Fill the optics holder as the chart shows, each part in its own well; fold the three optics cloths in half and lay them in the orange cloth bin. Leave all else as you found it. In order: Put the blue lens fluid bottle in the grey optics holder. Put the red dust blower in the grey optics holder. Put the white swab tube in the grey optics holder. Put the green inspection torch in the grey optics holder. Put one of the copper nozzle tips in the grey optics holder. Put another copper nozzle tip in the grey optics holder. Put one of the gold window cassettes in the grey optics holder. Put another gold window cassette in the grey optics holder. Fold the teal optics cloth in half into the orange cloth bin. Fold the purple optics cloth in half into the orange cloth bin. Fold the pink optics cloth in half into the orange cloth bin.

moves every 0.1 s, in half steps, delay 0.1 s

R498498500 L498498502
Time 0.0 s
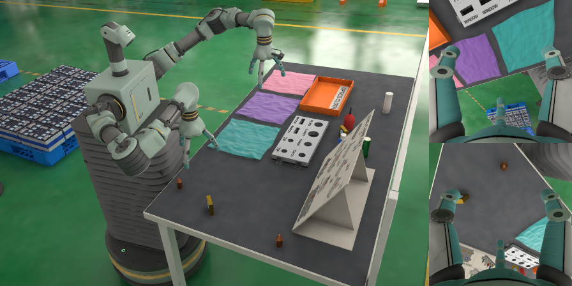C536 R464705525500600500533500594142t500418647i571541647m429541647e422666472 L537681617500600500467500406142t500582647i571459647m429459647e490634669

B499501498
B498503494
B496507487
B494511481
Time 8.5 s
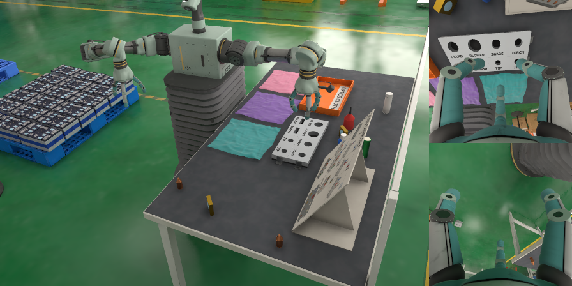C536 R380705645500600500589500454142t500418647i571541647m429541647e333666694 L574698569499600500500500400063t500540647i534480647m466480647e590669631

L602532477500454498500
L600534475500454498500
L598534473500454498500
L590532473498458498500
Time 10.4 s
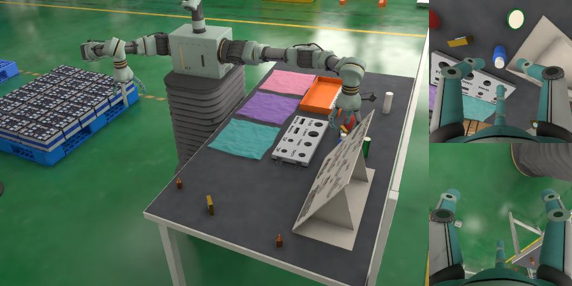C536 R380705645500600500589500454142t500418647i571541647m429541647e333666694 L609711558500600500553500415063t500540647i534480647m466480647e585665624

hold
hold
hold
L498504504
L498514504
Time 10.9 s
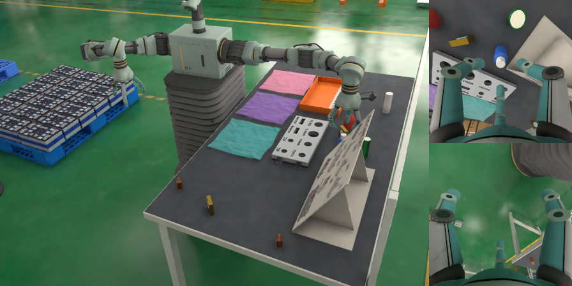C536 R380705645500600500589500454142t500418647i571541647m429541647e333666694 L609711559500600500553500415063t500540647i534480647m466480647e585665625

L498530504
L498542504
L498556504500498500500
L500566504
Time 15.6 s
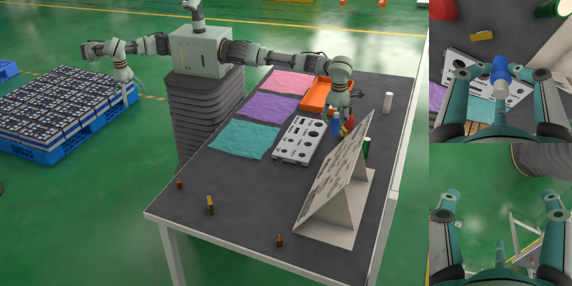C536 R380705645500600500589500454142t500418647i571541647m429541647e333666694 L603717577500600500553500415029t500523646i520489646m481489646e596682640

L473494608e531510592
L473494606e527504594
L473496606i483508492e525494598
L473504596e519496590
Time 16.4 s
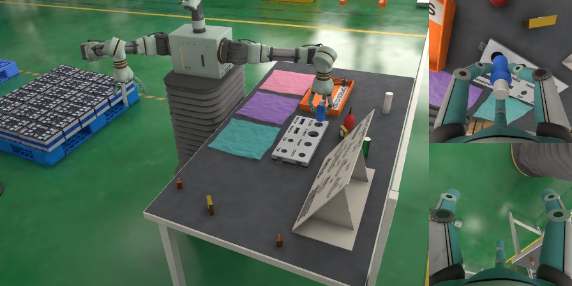C536 R380705645500600500589500454142t500418647i571541647m429541647e333666694 L596720606501600500553500415029t500523646i519489646m481489646e604686671

L498524510e502500516
L498516506
hold
hold
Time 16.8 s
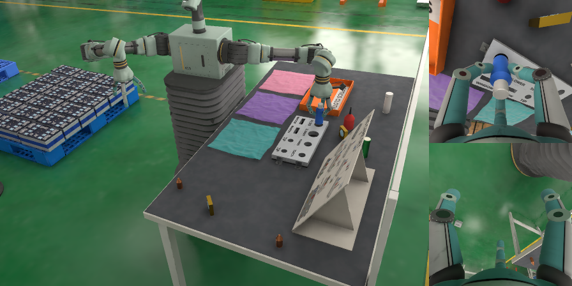C536 R380705645500600500589500454142t500418647i571541647m429541647e333666694 L596724606501600501553500415029t500523646i519489646m481489646e604686673

L500498502
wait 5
L498496500
hold
hold
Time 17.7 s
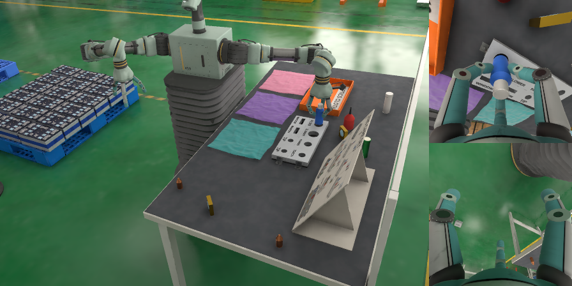C536 R380705645500600500589500454142t500418647i571541647m429541647e333666694 L596724606501600501553500415029t500523646i519489646m481489646e604686673

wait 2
L500500502
L500504502
L498508502e500498502
L498510504e500498502
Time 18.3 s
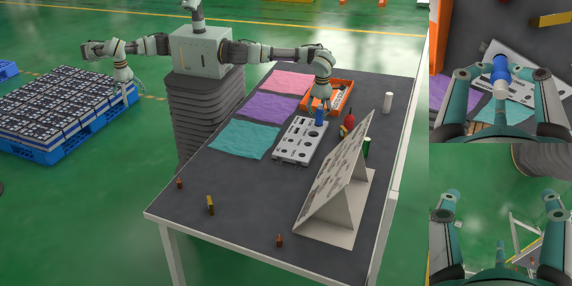C536 R380705645500600500589500454142t500418647i571541647m429541647e333666694 L596725606501600500553500415029t500523646i519489646m481489646e604686673

L498510504e500496502
L500512504e500498502
L500510502e500496502
L500512502e500496502
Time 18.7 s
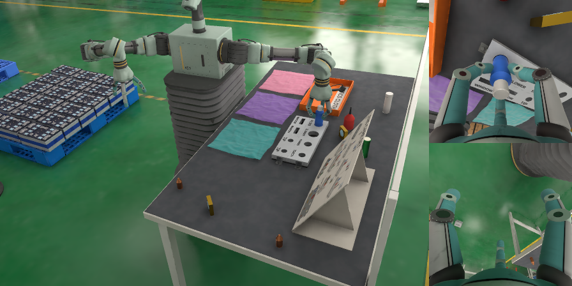C536 R380705645500600500589500454142t500418647i571541647m429541647e333666694 L596727606501600501553500415029t500523646i519489646m481489646e604686673

L500512502e502494506
L500512504e500500500
L498510504i484509492m515510492e500504500
L498508502e500504502
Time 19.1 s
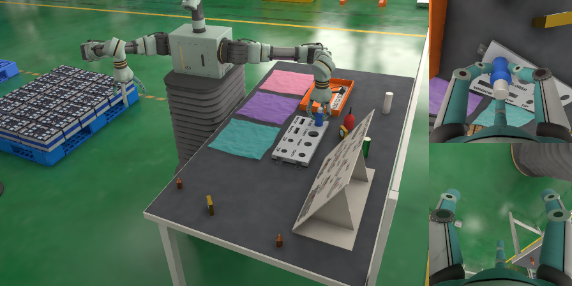C536 R380705645500600500589500454142t500418647i571541647m429541647e333666694 L596729606501600501553500415029t500523646i519489646m481489646e604685674

L498512502
L500512502
L500508502
L500496502
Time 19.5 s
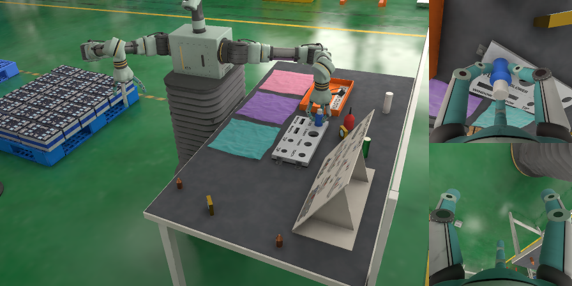C536 R380705645500600500589500454142t500418647i571541647m429541647e333666694 L596731606501600500553500415029t500523646i519489646m481489646e604686674

hold
hold
hold
hold
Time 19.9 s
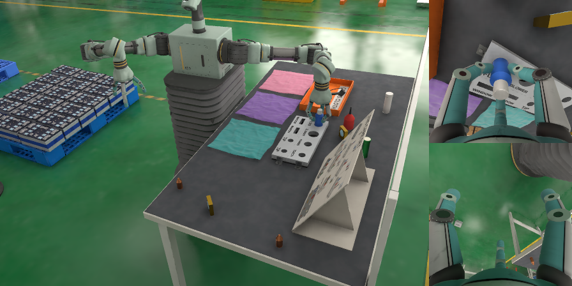C536 R380705645500600500589500454142t500418647i571541647m429541647e333666694 L596731606501600500553500415029t500523646i519489646m481489646e604686674

hold
Lt500492497i490506496m509506496
Lt500499500i498501500m502501500
Lt500501500i501499500m499499500
Lt500503500i502499500m498499500
Lt500503499i503498499m497499499
Lt500506500i506497500m494497500
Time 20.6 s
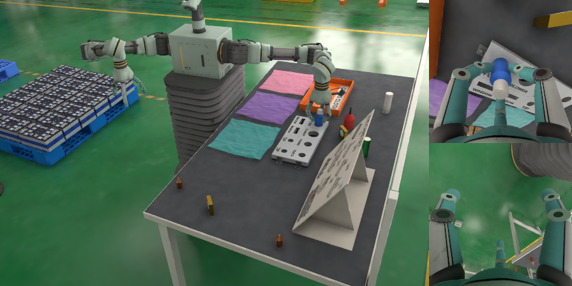C536 R380705645500600500589500454142t500418647i571541647m429541647e333666694 L596731606501600500553500415033t500525647i521488647m479488647e604686674

Lt500507500i507496500m493496500
hold
Lm497498500
hold
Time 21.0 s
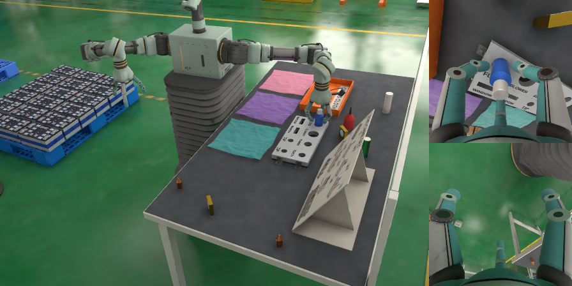C536 R380705645500600500589500454142t500418647i571541647m429541647e333666694 L596731606501600501553500415048t500532646i528484647m472484647e604686674

hold
hold
L500486504t500507500i506496500m494496500
L500474504t500510500i509495500m491495500
L500456502
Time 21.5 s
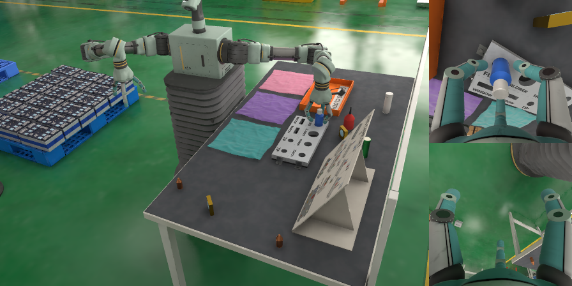C536 R380705645500600500589500454142t500418647i571541647m429541647e333666694 L596730606501600500553500415060t500538646i533481647m467481647e604685674

L498440502498500502500
L500422502
Re500502498 L506410504e500436494
L524412504e500428500
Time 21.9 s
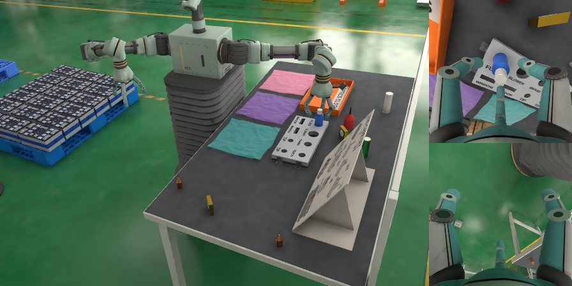C536 R380705645500600500589500454142t500418647i571541647m429541647e333666694 L596719606500600500553500415070t500543646i537479647m463479647e605679674

L546422502
L570446503
L586468503
L596486503
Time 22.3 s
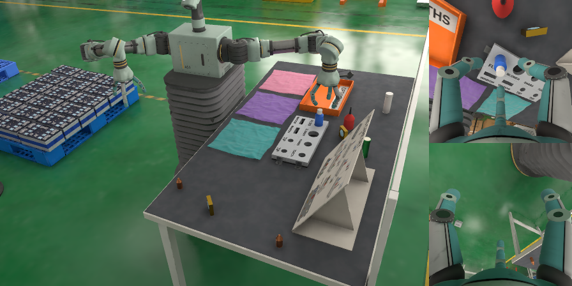C536 R380705645500600500589500454142t500418647i571541647m429541647e333666694 L603710606500600500553500415070t500543646i537479647m463479647e605671674

L600494503
L600500503
L598508503e496498482
L582530503
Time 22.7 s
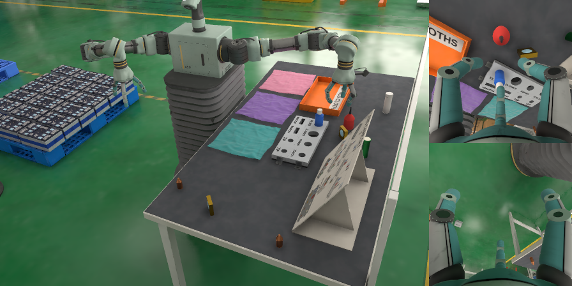C536 R380705645500600500589500454142t500418647i571541647m429541647e333666694 L621710606499600500553500415070t500543646i537479647m463479647e604667673

L564554505
L540576502
L520588504
L506586502
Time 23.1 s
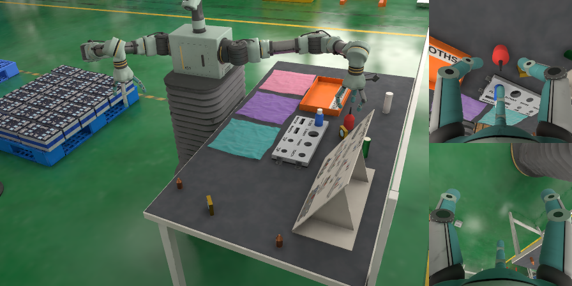C536 R380705645500600500589500454142t500418647i571541647m429541647e333666694 L629718606499600500553500415070t500543646i537479647m463479647e604670671

Re500500500 L500578502e502546502
Re500500500 L498562502e500540500
L498550502
L498534502
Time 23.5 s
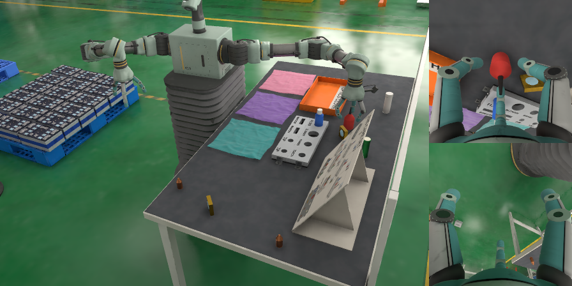C536 R380705645500600500589500454142t500418647i571541647m429541647e333666694 L629732606500600500553500415070t500543646i537479647m463479647e605678672

L498522502
hold
L500504504
hold
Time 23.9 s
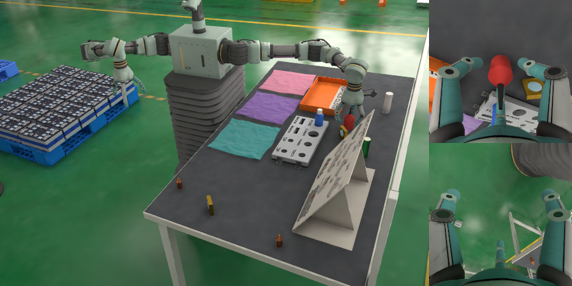C536 R380705645500600500589500454142t500418647i571541647m429541647e333666694 L629735606500600500553500415070t500543646i537479647m463479647e605680672

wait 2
Lt500496500i496502500m504502500
hold
Lt500495500i496502500m504502500
Lt500495500i496503500m504502500
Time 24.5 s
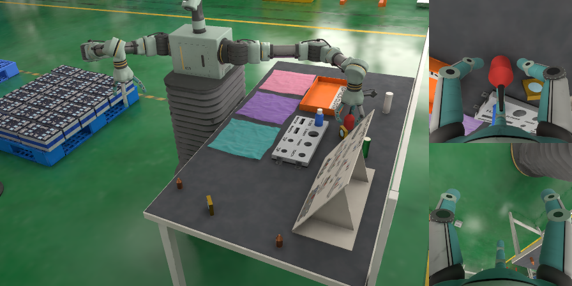C536 R380705645500600500589500454142t500418647i571541647m429541647e333666694 L629735606500600500553500415063t500540646i534480647m465480647e605680672

Li496503500m504502500
Lt500495500i496503500m504502500
Lt500496500i495502500m504502500
Lt500496500i495502500m504502500
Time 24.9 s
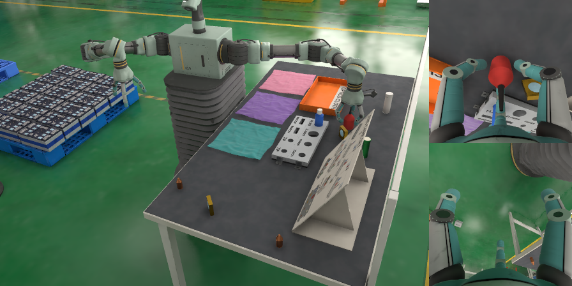C536 R380705645500600500589500454142t500418647i571541647m429541647e333666694 L629735606500600500553500415053t500534646i530483647m470482647e605680672

Lt500496500i495502500m504503500
Lt500496500i496503500m504503500
Lt500496500i496503500m504503500
Lt500496500i496503500m504502500
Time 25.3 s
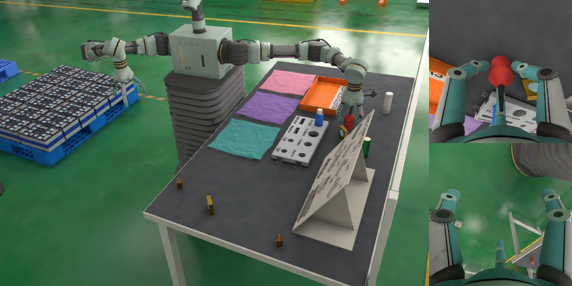C536 R380705645500600500589500454142t500418647i571541647m429541647e333666694 L629735606500600500553500415043t500529646i525486647m474485647e605680672

Lt500496500i496502500m502501500
Lt500498500i497502499m504502499
Lt500495498i492504497m508505497
Lt500491496i488507494m513508494
Li488507494
hold
